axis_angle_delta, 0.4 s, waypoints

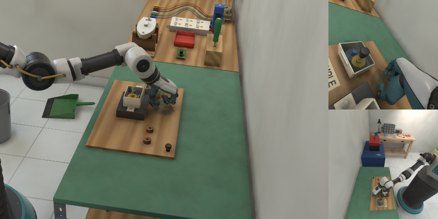R 700 -307 16, 0 0 -100, 100 -10 0, 11, tips 17 29 106, 18 66 108, 6 44 74, -10 40 66, -21 40 59. Base. Camera 52 -1354 791, 45 71 -54, 87 -48 9

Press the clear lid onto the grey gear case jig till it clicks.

position: 0.0 0.0 -0.2; rotation: -0.55 0.48 0.69 0.6; gripper: 0.7; thumb: 0.0 0.4 0.0; index: 0.0 -0.5 0.0; middle: -0.1 0.0 0.0; ring: 0.0 0.0 0.0; little: 0.0 0.0 0.0
base: 0.0 0.0 0.0
